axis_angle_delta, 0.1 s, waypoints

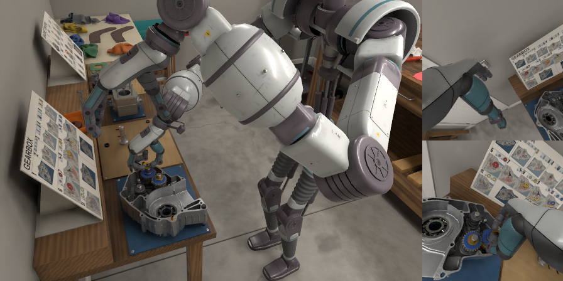R 678 16 117, 0 7 -100, 100 0 0, 6, tips 24 37 133, 27 74 135, 9 55 85. L 729 303 523, 0 0 -100, -100 0 0, 119, tips 22 14 152, 30 -130 154, 6 -130 154. Base. Camera 773 870 895, -29 -74 -61, -94 35 3

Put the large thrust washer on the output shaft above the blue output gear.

right position: 0.0 0.1 -0.1; rotation: -0.98 0.20 0.03 0.5; gripper: 0.0; thumb: 0.0 0.2 -0.1; index: 0.0 -0.3 -0.1; middle: 0.0 0.0 0.1
left position: 0.0 0.0 -0.1; rotation: 0.57 -0.82 0.09 0.2
base: 0.0 0.1 0.0
